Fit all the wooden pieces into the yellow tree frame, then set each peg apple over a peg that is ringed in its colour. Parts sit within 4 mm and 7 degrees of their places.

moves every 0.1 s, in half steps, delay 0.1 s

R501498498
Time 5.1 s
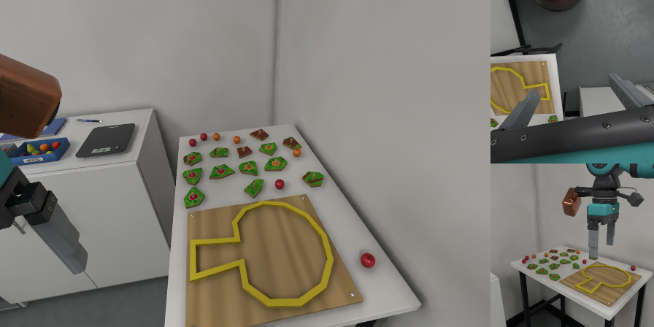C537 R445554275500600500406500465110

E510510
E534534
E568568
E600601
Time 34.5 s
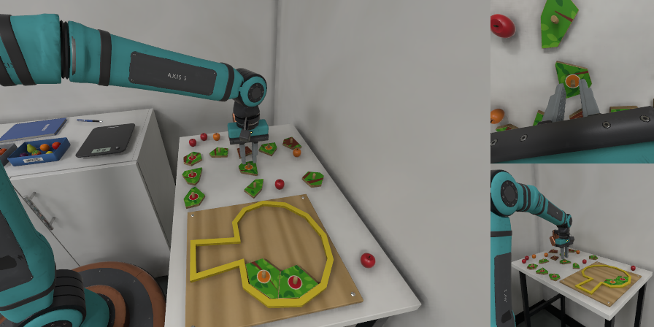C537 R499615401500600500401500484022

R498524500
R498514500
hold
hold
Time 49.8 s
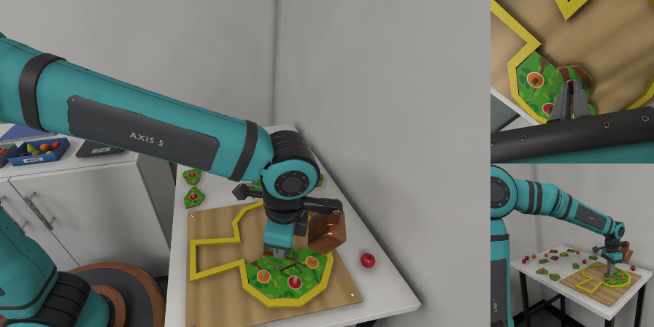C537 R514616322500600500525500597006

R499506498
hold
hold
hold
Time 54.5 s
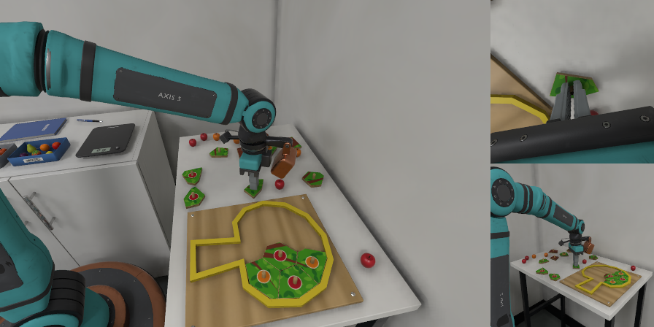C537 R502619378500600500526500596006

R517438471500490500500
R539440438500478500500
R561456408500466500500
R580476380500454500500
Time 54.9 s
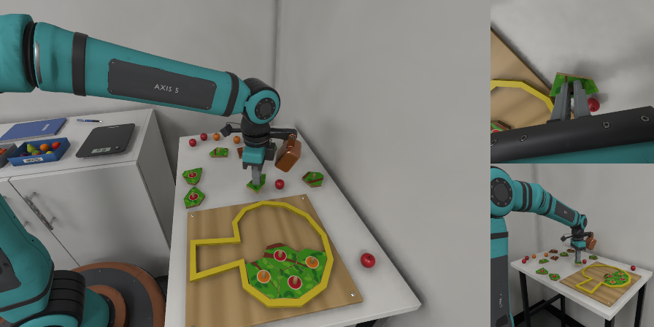C537 R505611374500600500521500598006

R589488365500448500500
R592494356498446498500
R592496356498446498500
R585502370498452498500
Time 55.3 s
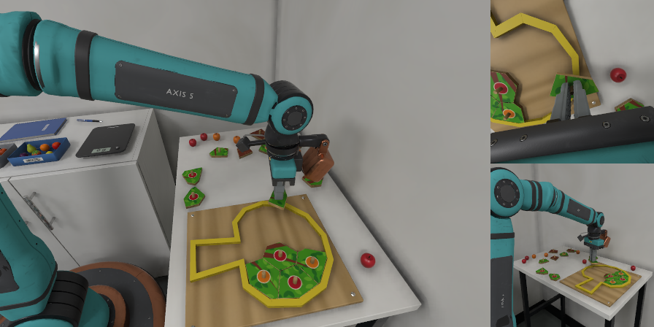C537 R519608354499600501495499600006

R570506390498460498500
R548520424498472500500
R528528456498482500500
R513530479
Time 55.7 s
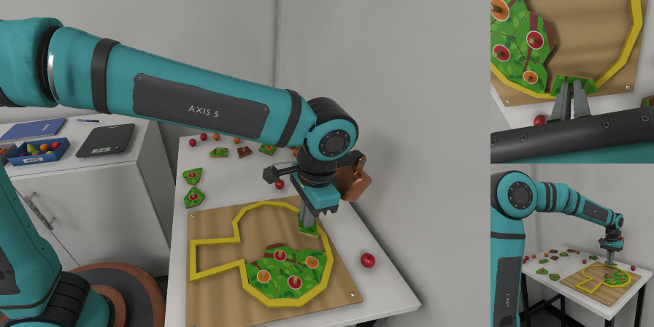C537 R531609335499600501472499596006

R504522493
R499510497
hold
hold
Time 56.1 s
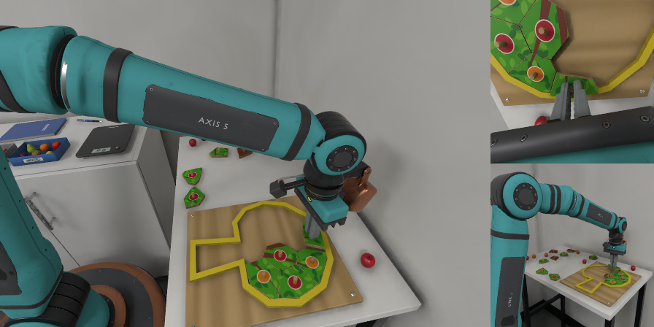C537 R533614333499600500468500595006

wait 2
R497500501
R497502501
R497504501
R498506499
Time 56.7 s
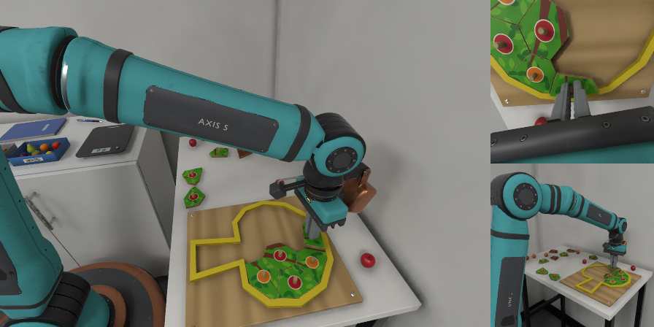C537 R533614333499600500468500595006

R498508499
R501508498
R501508498
R501506498
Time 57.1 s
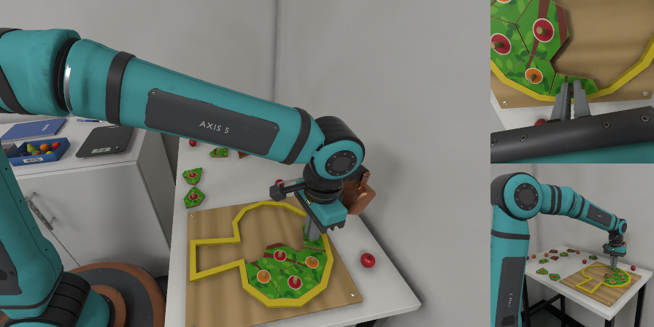C537 R533616332499600500468500595006

R499504497
hold
hold
hold
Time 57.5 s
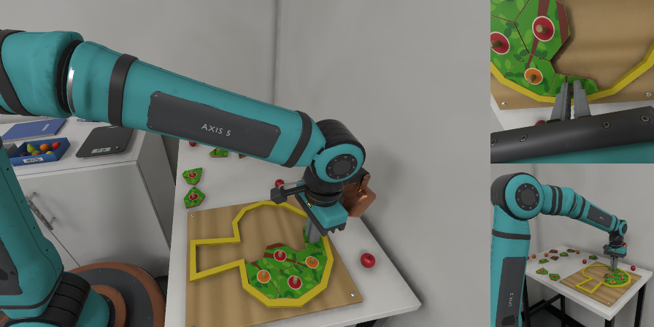C537 R533617332499600500468500595006

hold
R498498499500500500515
hold
hold
hold
R497496501
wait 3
R498492499
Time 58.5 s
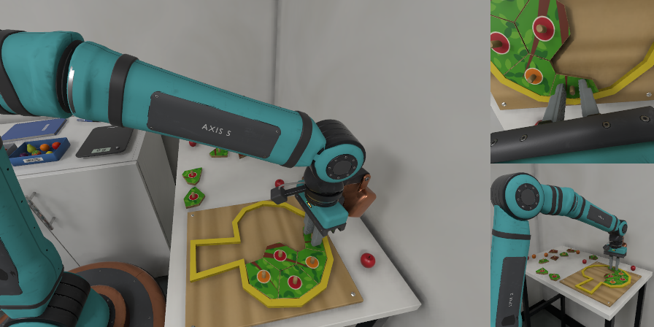C537 R533617332499600500468500595021

R497486501
R494472506
R486462516501504498500
R469464542501508498500
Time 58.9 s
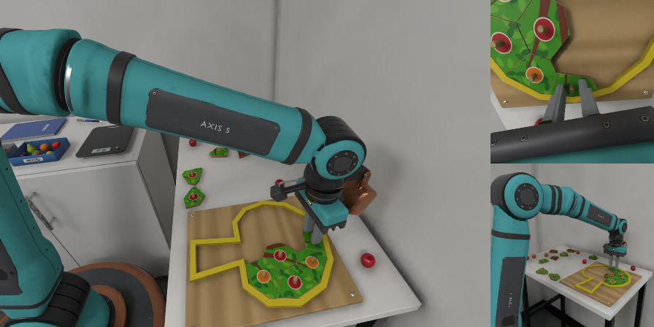C537 R533615333499600500468500595021

R450472572500514500500
R430484606500518500500
R416492627500524500500
R404496640500526500500
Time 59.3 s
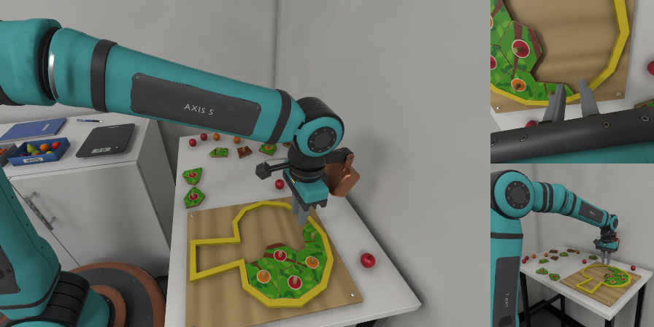C537 R526611344500600500475500597021

R399496647500528500500
R397498649502528500500
R397498650502528500500
R398498649502528500500
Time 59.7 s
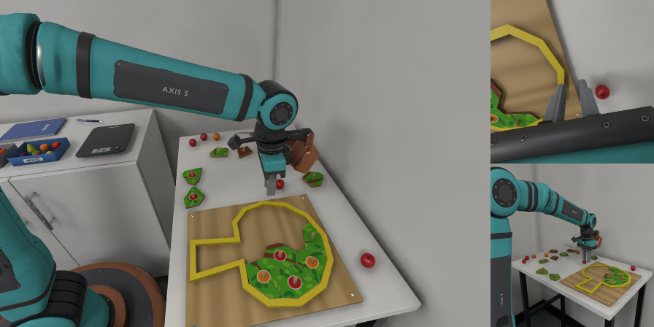C537 R510611368500600499490501600021

R398496649502528500500
R398498650502528500500
R398498650502528500500
R398500650502528502500
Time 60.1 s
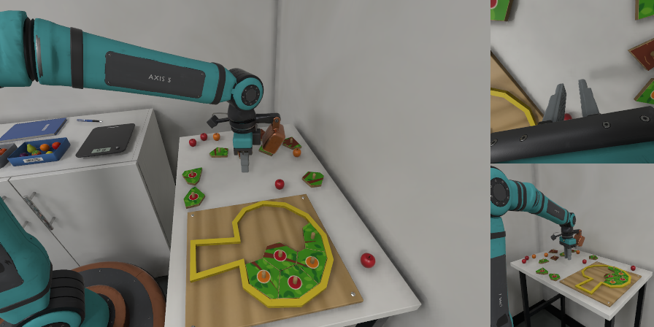C537 R494611392500600499506501600021

R401500646502528502500
R409502636502526502500
R422504618502522500500
R441504585502516502500
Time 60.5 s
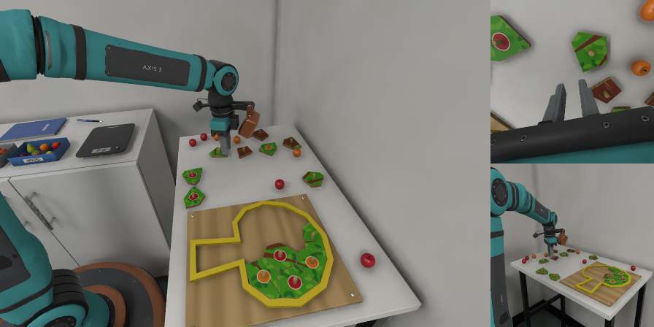C537 R479611415500600500521500598021

R463502554
R482500525
hold
R497498503500502500500
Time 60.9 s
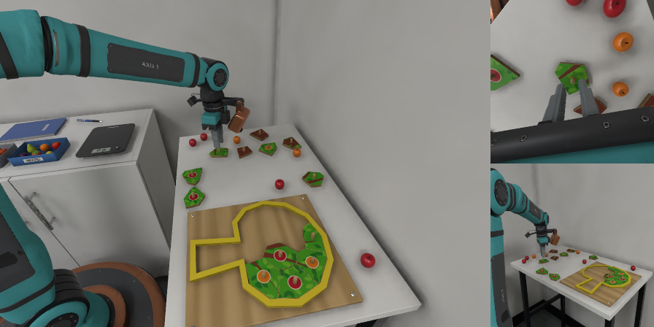C537 R473612424500600500526500597021

hold
hold
hold
R499506498
R498514499
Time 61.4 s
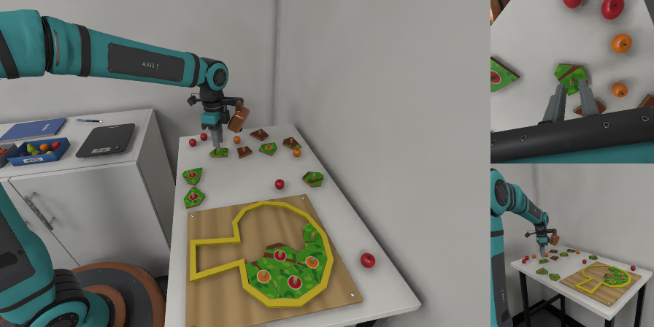C537 R473612424500600500527500596021

R498526499
R498534499
R499532498
R499526498
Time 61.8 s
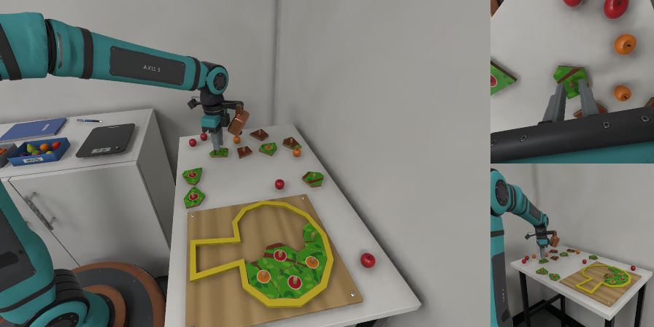C537 R473615424500600500527500596021

R499514498
hold
hold
R499498498500500500478
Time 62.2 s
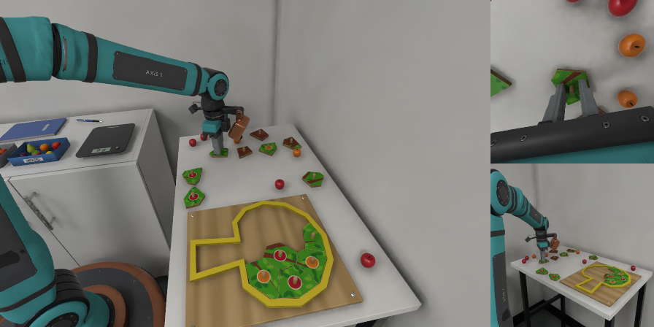C537 R473619424500600500527500596021

hold
hold
hold
hold
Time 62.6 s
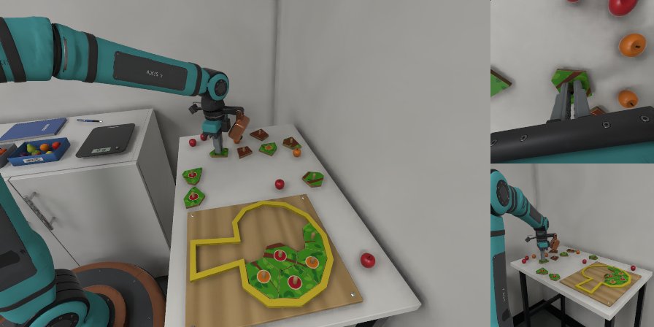C537 R473619424500600500527500596006

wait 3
R499498496
hold
hold
R499498498
hold
hold
R499488498
R501476496502498499500
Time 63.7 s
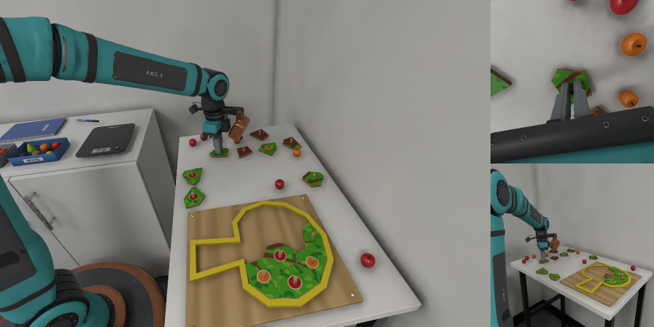C537 R473619424500600500527500596006

R507452481502492499500
R518436462500482500500
R538440426500466500500
R558456391500450500500
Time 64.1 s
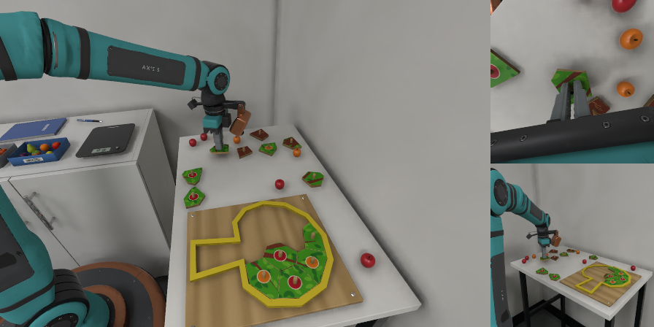C537 R474612420500600500521500598006

R574478364500436500500
R581490348500428500500
R584494340498424498500
R586496334498422498500
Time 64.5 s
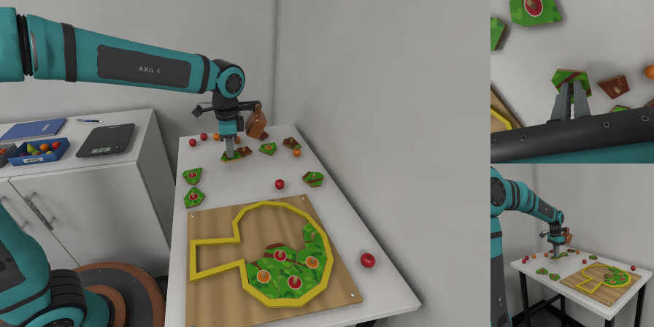C537 R486608399499600501487499599006

R588498336498422498500
R588498335499422498500
R588498335498422499500
R586498335498422499500
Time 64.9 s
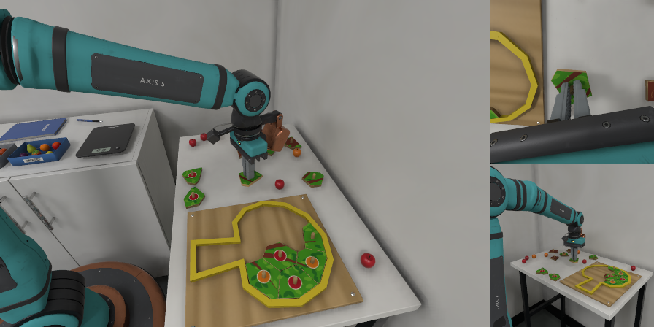C537 R500608373499600501446499584006

R586498335498422499500
R586500338497424497500
R577502353497432497500
R566506373497442500500
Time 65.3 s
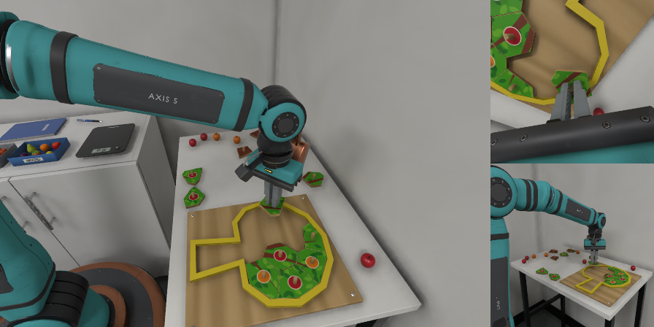C537 R514608347500600501416499554006

R545516411497458499500
R527526445497474499500
R513528473
R505522490
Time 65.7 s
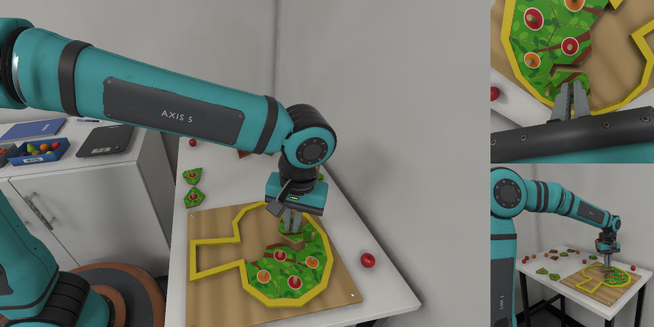C537 R522611333500600500406500534006

R501512497500498500500
hold
hold
hold
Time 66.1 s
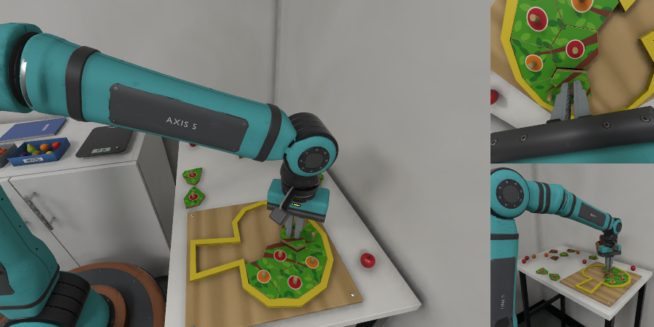C537 R523614332500600500405500533006

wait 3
R496498501
R495498504
hold
R496496501
hold
hold
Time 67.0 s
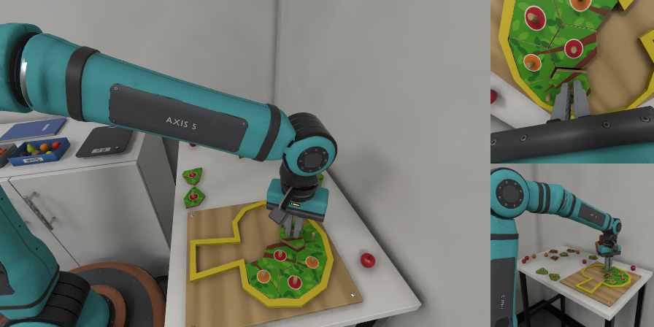C537 R522614333499600500405499533006

R498498501
R500500500
R500502500
R500506500
R497508499
R497508499
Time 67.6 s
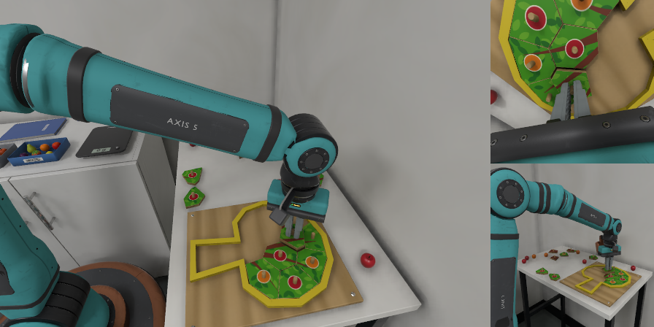C537 R523614333499600500405499533006

R499508496
R499506496
R499506498
R499502498
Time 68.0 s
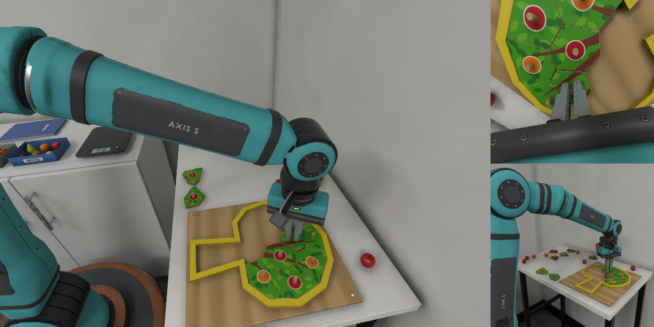C537 R523616332499600500405499533006

hold
hold
hold
R498498501500500500515
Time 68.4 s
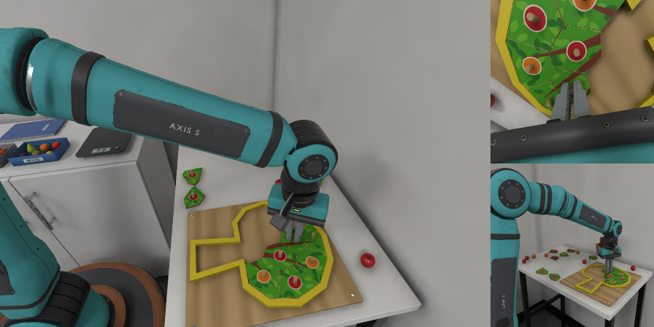C537 R523617332499600500405499533006

hold
R498496501
hold
hold
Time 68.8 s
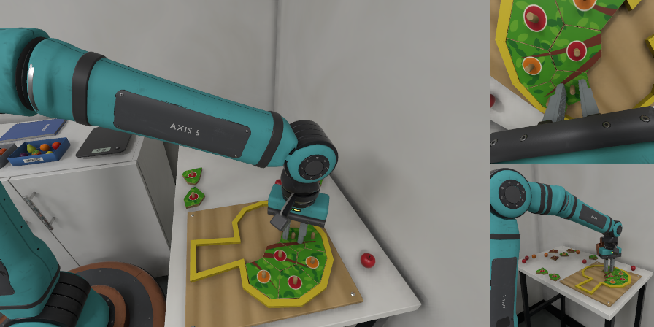C537 R523617332499600500405499533021

hold
R496492501
R496484501
R499472509499496498500
R501462523497492499500
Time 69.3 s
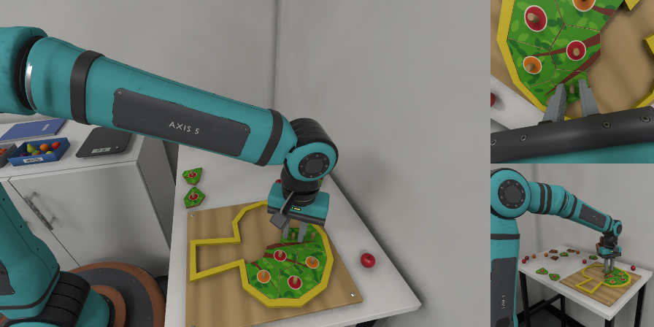C537 R523616332499600500405499533021

R505466559496478501500
R511476599494464502500
R518486639492450502500
R520494664492442500500
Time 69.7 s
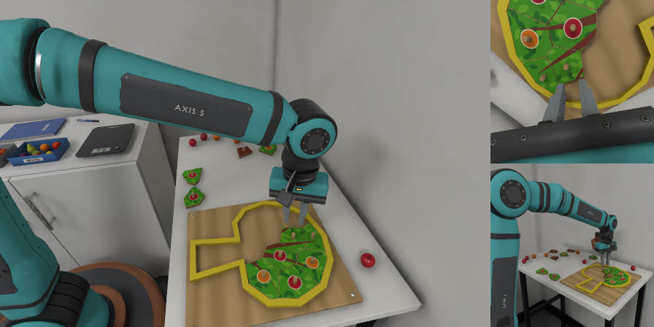C537 R524611342499600498402500520021

R521494679492436499500
R521496687492434499500
R522496688490432498500
R524496690490432497500
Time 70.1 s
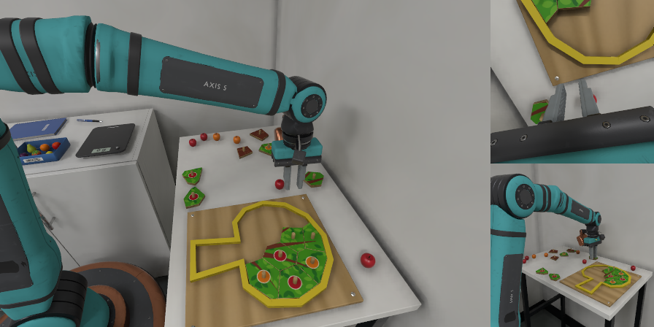C537 R528610370501600492401500485021

R523496688491432496500
R524498689493432496500
R523498691493432495500
R524500687494432495500
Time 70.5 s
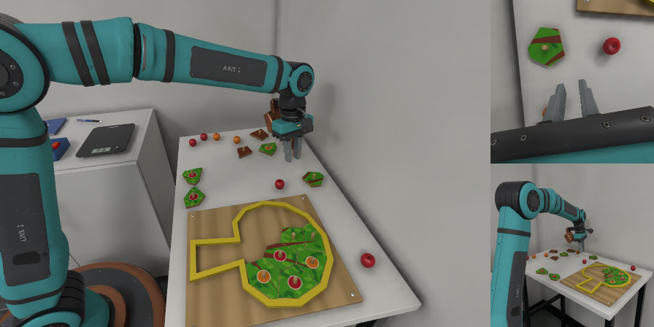C537 R532610401507599488414500449021

R522502675494436494500
R520502654495444493500
R514502613497458494500
R509500573499474496500
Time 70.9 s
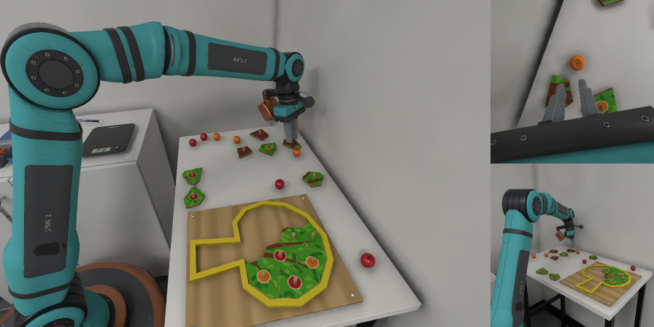C537 R536611428514598487436499423021

R504498535
hold
hold
hold
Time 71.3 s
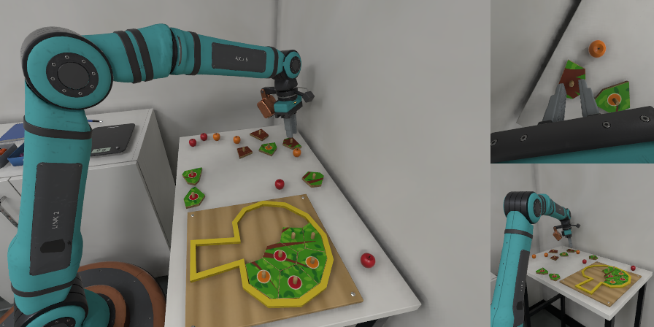C537 R537611435516598488442500418021

hold
hold
hold
R500498497
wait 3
R500504500
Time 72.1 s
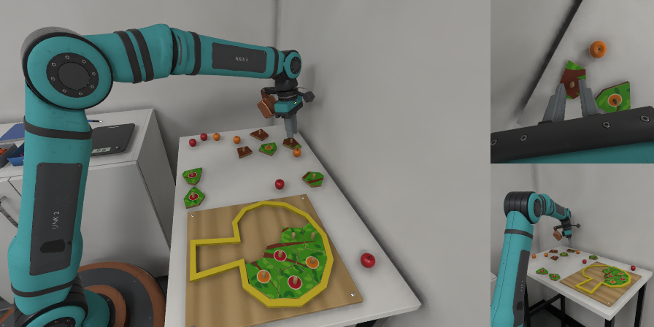C537 R537611435516598488442500418021

R500514500
R500528500
R500534500
R500532500
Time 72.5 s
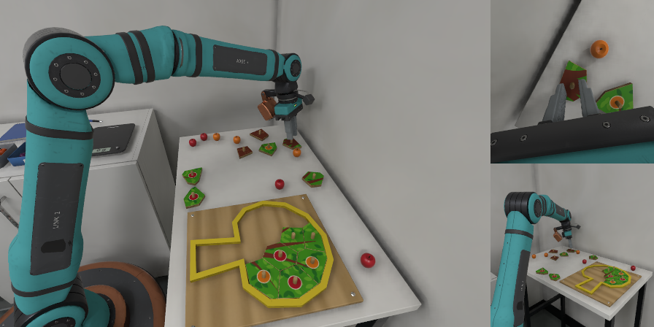C537 R537614435516598488442500418021

R500524500
R499514498
hold
hold
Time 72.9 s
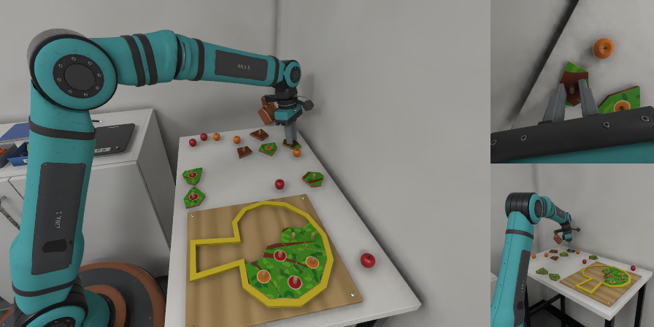C537 R538618435516598488442500418021

R500498500500500500478
hold
hold
hold
